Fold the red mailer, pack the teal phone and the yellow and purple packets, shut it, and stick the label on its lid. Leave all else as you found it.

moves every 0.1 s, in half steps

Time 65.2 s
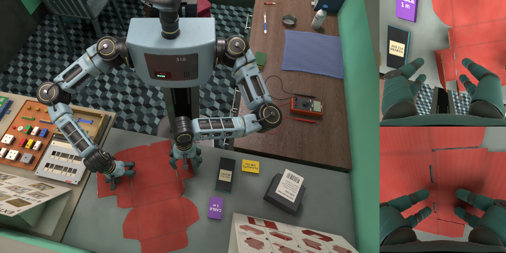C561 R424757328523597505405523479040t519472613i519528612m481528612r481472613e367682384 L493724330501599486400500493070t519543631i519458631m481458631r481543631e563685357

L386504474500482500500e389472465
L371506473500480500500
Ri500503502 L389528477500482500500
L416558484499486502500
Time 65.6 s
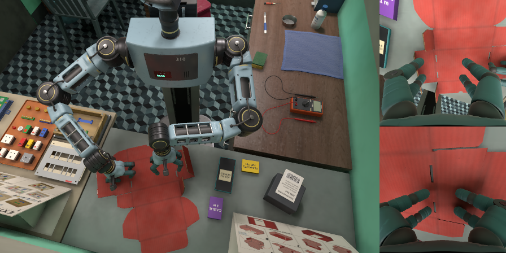C561 R424757327523597505405523479040t519472613i519528613m481528613r481472613e367682384 L472726326503599487402501482070t519543631i519458631m481458631r481543631e544681352

L450586490497490501500
Rm500505502 L480606497
Ri500504502 L496612500
R500506504 L503610503
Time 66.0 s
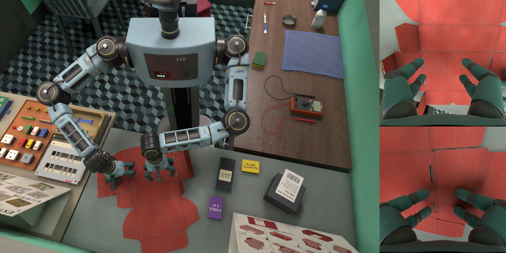C561 R424757327523597505405523479040t519472613i519528613m481528613r481472613e367682384 L466739324504599487403501478070t519543631i519458631m481458631r481543631e537687354

R493490512m500505502 L505594504
R483472528 L504572501
R466468551m500505502 L503544503
R451474573i500499499m500500499
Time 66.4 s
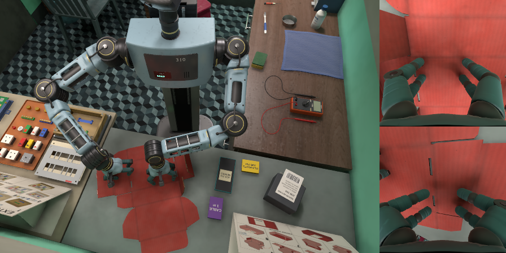C561 R422755330523597505405524479043t519472613i519531614m481531614r481472613e364680388 L466754324503599487403500478070t519543631i519458631m481457631r481542631e537691355

R440490586m500498498 L505520504r500501500
R437496587i500498498 L503520503
R453498568 Lm500499501
R474498540
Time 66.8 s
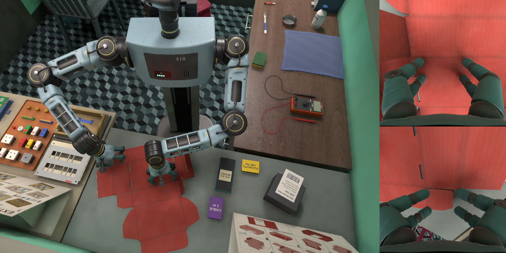C561 R411753345524597504405524479041t519472613i519529613m481529613r481472613e357675402 L466754324503599487403500478070t519543631i519458631m481457630r481542630e537691355

Lr500501501
hold
hold
Lr500501502
hold
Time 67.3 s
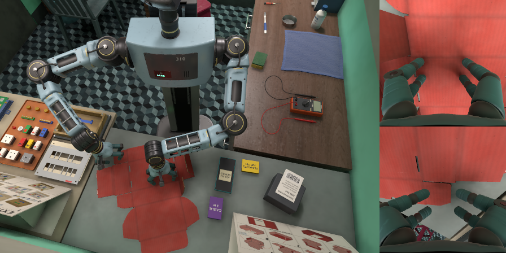C561 R410752347524597505405524479040t519472613i519528613m481529613r481472613e357674404 L466754324503599487403500478070t519543631i519458631m481457630r481542630e537691355

R500500500
R497500501 Lm500499502
Lr500502501
hold
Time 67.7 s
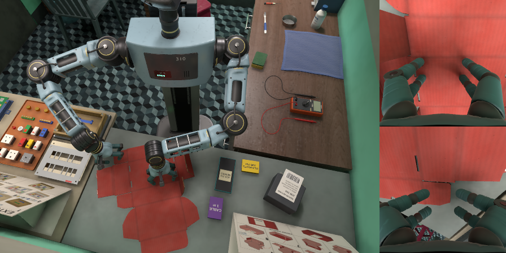C561 R410753347524597505405524479040t519472613i519528613m481529613r481472613e357674404 L466754324503599487403500478070t519543631i519458631m481457631r481542631e537691355

hold
hold
R502520501 L503518503
R503536503 Lr500503501
R507538503 L503516503
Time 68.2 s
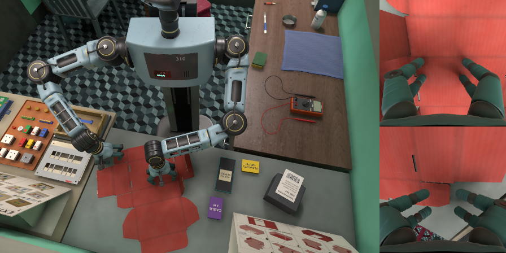C561 R410755347523597505405524479040t519472613i519528613m481529613r481472613e357675403 L466754324503599487403500478070t519543631i519458631m481457631r481542631e537691355

R513524505
R523510507
R531504508
R529502507 Lm500498500
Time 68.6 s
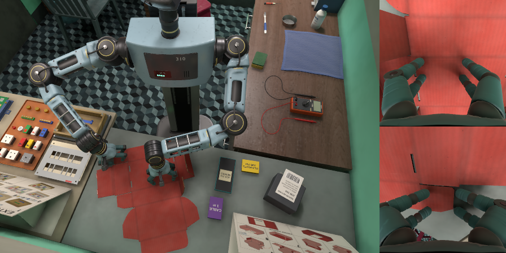C561 R413758348523597505405524479040t519472613i519528612m481528612r481472613e357677402 L466754324503599487403500478070t519543631i519458631m481458632r481542631e537691355

R519500505i500501501m500501501 Lr500504500
R514496503
R511492504
R509486504
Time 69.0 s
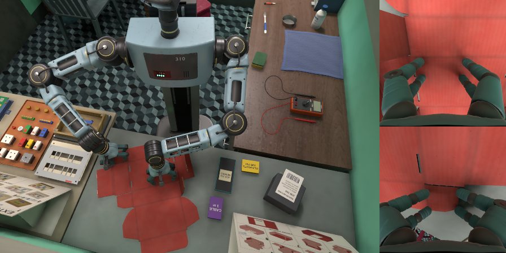C561 R414757348523597505405523479041t519472613i519530614m481530614r481472613e358677401 L466754324503599487402500478070t519543631i519458631m481457631r481541631e537691355

R509480504
R510474502 Lr500506501
R512472502 Lm500499501
R515472501i500498498m500498498
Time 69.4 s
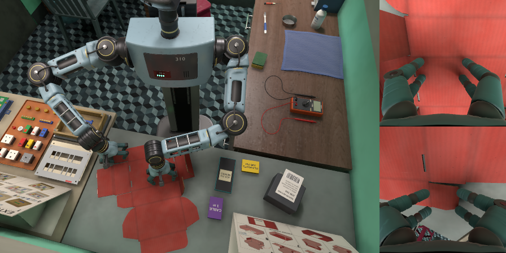C561 R415754348523597505405524479042t519472613i519530614m481530614r481472613e357676402 L466754324503599487402500478070t519543631i519458631m481457631r481542631e537691355

R516472502m500497498
R518474503i500497498 Lm500499500r500506500
R522474504m500497498
R526474505i500498498m500497498 Lr500507500
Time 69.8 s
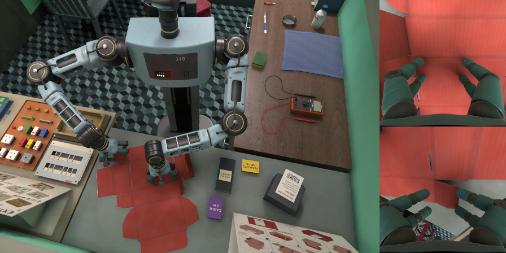C561 R417749349523597505405523479041t519472613i519529613m481529613r481472613e357675402 L466754324503599487402500478070t519543631i519458631m481457631r481542631e537691355

R522480504i500498498m500497498 Lm500500501
R493496497 L503516503
R461516490
R445538488i500501501m500499499 Lm500499501
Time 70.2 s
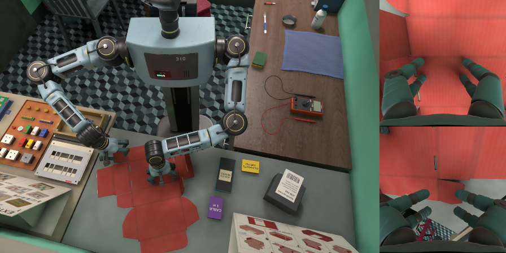C561 R416747348523597505405524478039t519472613i519527611m481527612r481472613e357674403 L466754324503599487402500478070t519543631i519458631m481458631r481543631e537691355

R450552490m500501501
R472556494 Lm500498501
R494548498
R524532505
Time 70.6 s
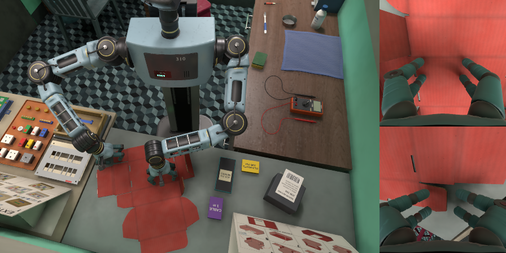C561 R410756347524597505405524479040t519472613i519528612m481528612r481472613e357676403 L466754324503599487402500478070t519543631i519458631m481458631r481543631e537691355

R545514511
R545492511 Lm500498501
R537476510
R531462508m500501500e500490494
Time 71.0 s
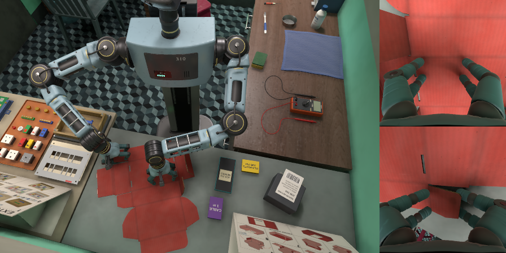C561 R417756349523597505405524479040t519472613i519528612m481528613r481472613e358677401 L466754324503599487402500478070t519543631i519458631m481458631r481543631e537691355

R533454508501500498500e498484495
R540452508503500493500 Lm500497500
R545456511503500486500
R553466512506500479500
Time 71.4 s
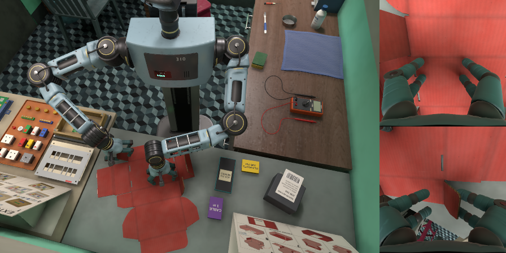C561 R422750350525597505406526479040t519472613i519529613m481529613r481472613e358675400 L466754324503599487402500478070t519543631i519458631m481457631r481542631e537692355

R557476513505498474500
R559490514505498474500
R559502514505500474500 Lr500507500
R555514512505500474500
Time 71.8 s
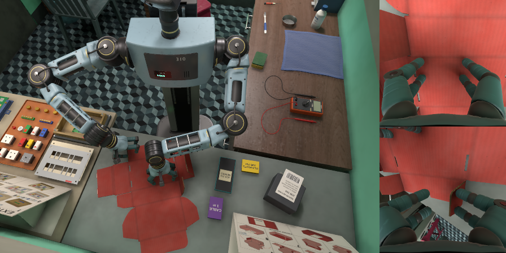C561 R431746352538592508410539479040t519472613i519529613m481529613r481472613e358676399 L466754324503599487402500478070t519543631i519458631m481457631r481542631e537692355

R550526510505500474500
R541540509505500481500 Lm500497501
R535546509503500486500
R523536507 Lr500508501
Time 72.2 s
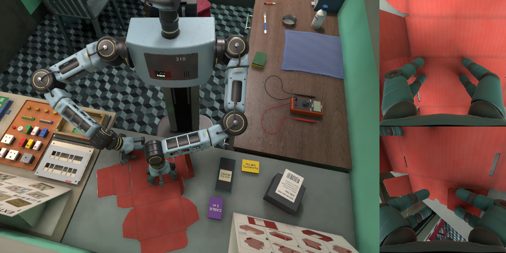C561 R440752354551585512417552481040t519472613i519528613m481528613r481472613e360680397 L466754324503599487402500478070t519543631i519458631m481457631r481542631e537692355

R512520502
R504508501
Ri500501501 Lm500497501
Ri500502502m500502502 Lr500508500
hold
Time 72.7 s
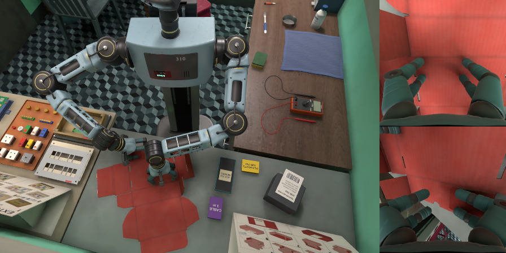C561 R441754354552585511417553481039t519472613i519527611m481527611r481472613e360681397 L466754324503599487402500478070t519543631i519458631m481457631r481542632e537692355

R496480500i500503502m500503503
R482436496
R465404474499500502500m500503502
R453398442499500508500i500500499 Lr500508500
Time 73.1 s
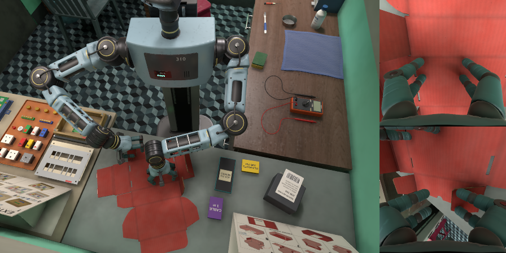C561 R439746353551585511417553481041t519472613i519529613m481530614r481472613e359678399 L466754324503599487402500478070t519543631i519458631m481458631r481543631e537692355

R449422402498500516500i500499500m500500499
R450454361496500522500m500499499
R453480335494500528500e554504396 Lr500508499
R454494322493500529500e572504382 Lm500496500
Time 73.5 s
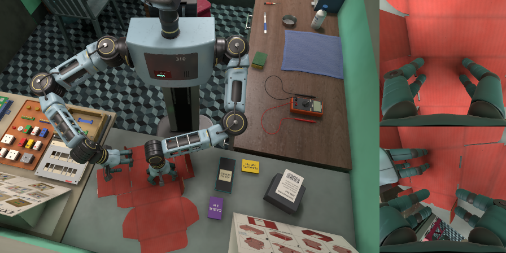C561 R429736329540591509411542479040t519472613i519528613m481529613r481472613e363677389 L466754324503599487402500478070t519543631i519458631m481457631r481544631e537691355

R455504323492500531500e584500384
R456516332493502529500e593500394
R465538365493502525500
R477568412
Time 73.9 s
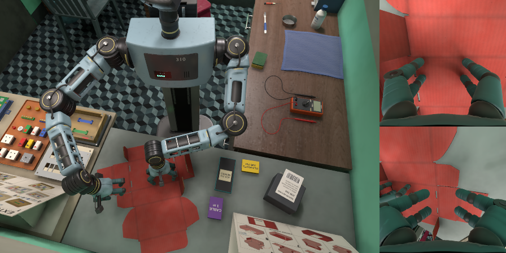C561 R422740303527596507406528479040t519472613i519528613m481529613r481472613e378677371 L466754324503599487402500478070t519543631i519458631m481457631r481545630e537692355

R489590455494500511500
R494604483495500507500 Lr500505501
R500590496 Lm500496501
R508560501
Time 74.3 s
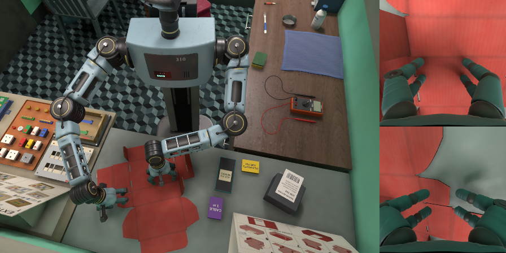C561 R421756299524597506406525478040t519472613i519528613m481529613r481472613e385683367 L466754324503599487402500478070t519543631i519458631m481457631r481544631e537692355

R518530504 Lr500505501
R527512508 Lr500504501
R529504509
R523502507i500501500
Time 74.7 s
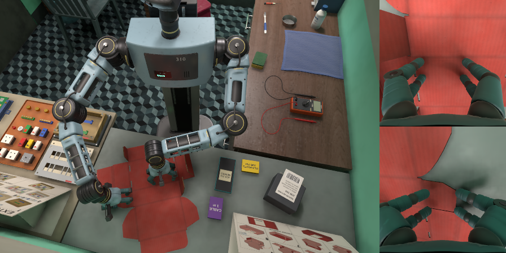C561 R425758300523597505405524478040t519472613i519528613m481528613r481472613e386685367 L466754324503599487402500478070t519543631i519458631m481457631r481544631e537692355

R514498503
R510492502 Lr500504500
R507488503 Lr500504500
R507482503 Lr500504500
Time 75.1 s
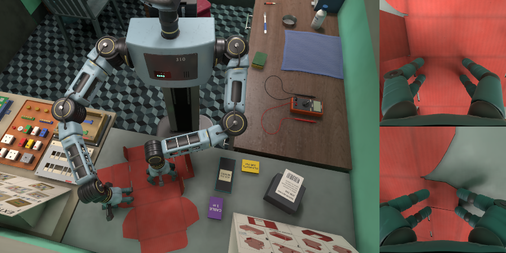C561 R425757300523597505405524478042t519472613i519530614m481530614r481472613e386684367 L466754324503599487402500478070t519543631i519458631m481456631r481543631e537692355

R507476503i500499499m500499499
R509474504m500498499
R512472502i500498498m500498498
R514472503 Lm500498500r500503500
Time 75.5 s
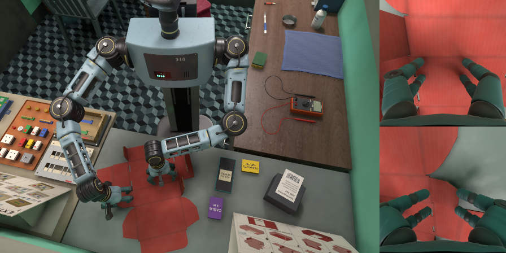C561 R426753300523597505405524478042t519472613i519530614m481530614r481472613e385683367 L466754324503599487402500478070t519543631i519458631m481456631r481543631e537692355

R518472504m500498498
R519472505
R523474507 Lm500498501
R525476507
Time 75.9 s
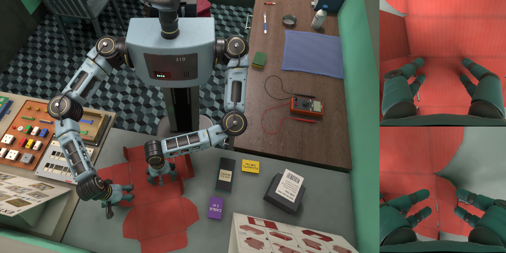C561 R428748301523597505405524478040t519472613i519528612m481528612r481472613e384681367 L466754324503599487402500478070t519543631i519458631m481456631r481544631e537692355

R507488503m500499499 Lm500499501r500503501
R474506495
R450526490 Lr500502501
R445544488i500501500m500500501
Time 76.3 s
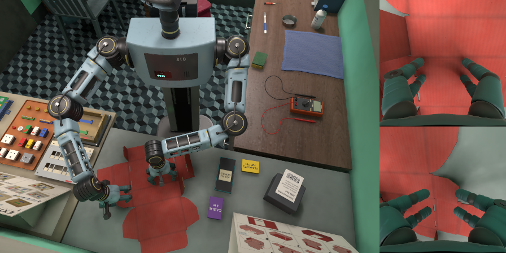C561 R425749300524597505405524478040t519472613i519528612m481527612r481472613e384681367 L466754324503599487402500478070t519543631i519458631m481458631r481545631e537692355

R460554492i500501501m500501501 Lr500501501
R482554496 Lr500501501
R508542501 Lm500498501r500501501
R535524509 Lr500501501
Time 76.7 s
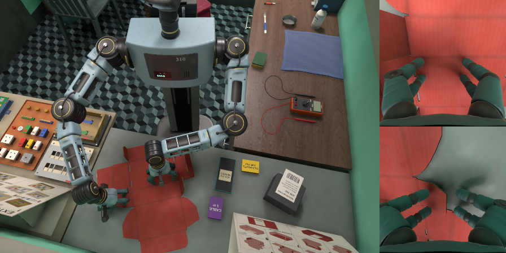C561 R421757299524597505405524478040t519472613i519528613m481528613r481472613e386684367 L466754324503599487402500478070t519543631i519458631m481457631r481544631e537692355

R547502511
R543484510 Lr500500501
R535468509
R531456508
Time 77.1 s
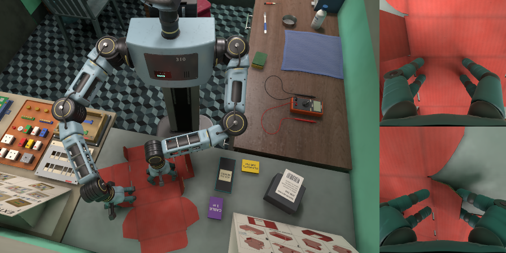C561 R429755301523597505405524478041t519472613i519529613m481528613r481472613e386684366 L466754324503599487402500478070t519543631i519458631m481457631r481544631e537692355

R535452509501500496500
R543452510502500488500
R549460512504500482500 Lm500499501
R555470512507500477500
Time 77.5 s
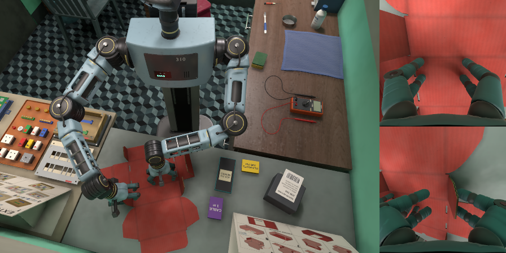C561 R435748302528596506407529479041t519472613i519529613m481529613r481472613e385682366 L466754324503599487402500478070t519543631i519458631m481457631r481543631e537692355

R559484514507500475500
R561496514506500472500 Lr500499500
R557508513505500474500
R553522512505500474500
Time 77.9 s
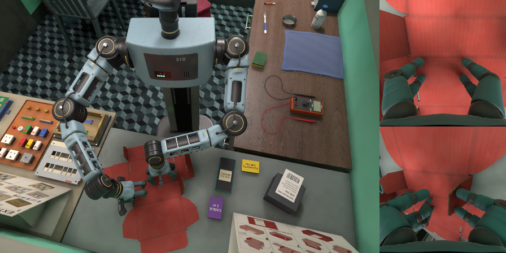C561 R446747305544589510413545480041t519472613i519529613m481529613r481472613e386685366 L466754324503599487402500478070t519543631i519458631m481457631r481543631e537692355

R547534511504500478500
R539546510504500484500 Lm500500501
R528542506
R518528504
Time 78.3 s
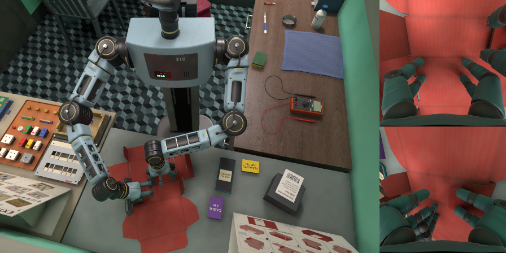C561 R452753306551585512417552481040t519472613i519529613m481528613r481472613e389690366 L466754324503599487402500478070t519543631i519458631m481457631r481544631e537691355

hold
Lr500498501
hold
Lm500500501
R502496501m500502502 Lm500501500
R490456498501500498500i500502502 Lr500498501
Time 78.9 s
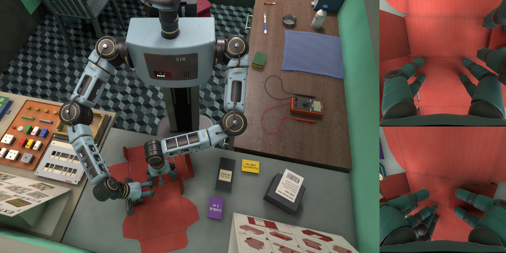C561 R452753306551585512417552481040t519472613i519528612m481528612r481472613e390690366 L466754324503599487402500478070t519543631i519458631m481457631r481544631e537691355

R469414497m500502502
R434396510499500504500i500501500
R403408530498500512500 L507516505r500497501
R373440555496500522500i500499499m500499499 L519516507
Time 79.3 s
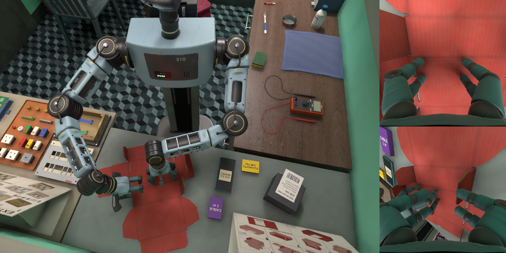C561 R443739307549586510416550481041t519472613i519529613m481529614r481472613e381684370 L466754324503599487402500478070t519543631i519458631m481457631r481544631e537692355

R350470574494498528500 L533516510m500500501r500496501
R337490586495498530500e406456597 L544516512
R336502590495498530500 L548516514m500495501r500492501
R351518585496500528500 Lm500489502r500491501
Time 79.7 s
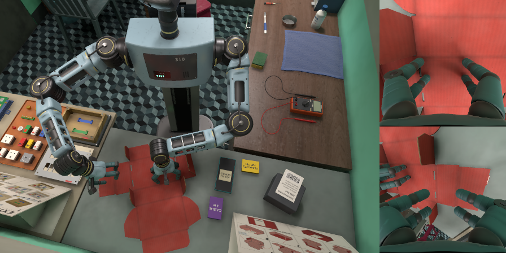C561 R413736322533594506408534479040t519472613i519528612m481528613r481472613e365677385 L471754326503599487402500478070t519543631i519458631m481467630r481547631e542692355

R373538572496500526500 Lm500486501r500490500
R415566549499500519500 L510516502m500484501r500490500
R454582525 L508516501m500481501r500490500
R486566510 Lm500479501r500490500
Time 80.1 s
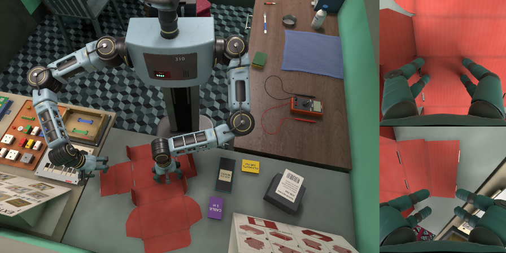C561 R399745329525597505406525478040t519472613i519528612m481528613r481472613e359675396 L472754326503599487403500478070t519543631i519458631m481467630r481544631e544692355

R497536503 Lm500478500
Lm500477500
Lm500478499
Lm500481499
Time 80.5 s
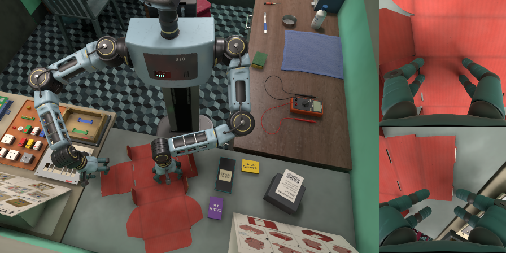C561 R398750330524597505405524478040t519472613i519528612m481528613r481472613e360676396 L472754326503599487403500477070t519543631i519458631m481455631r481541631e544692355

hold
Lm500486499r500495501
Lm500487499r500496501
R506498500 Lm500488499
Lr500497501
Lm500489499
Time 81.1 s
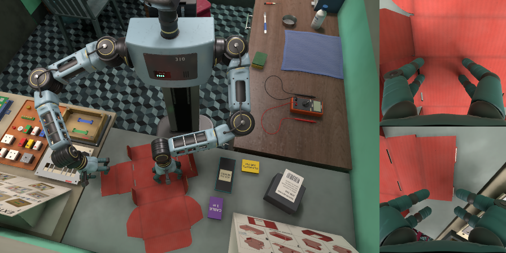C561 R399750330524597505405524478040t519472613i519528612m481528613r481472613e360676396 L472754326503599487403500477070t519543631i519458631m481455631r481541631e544692355

Lr500498501
Lm500489499
Lm500490499r500498501
Lr500499501
L506500502t500511500i500488500m500478497r500512501
L499470502m500475496r500514501
L471454498494500498500m500477496r500516500
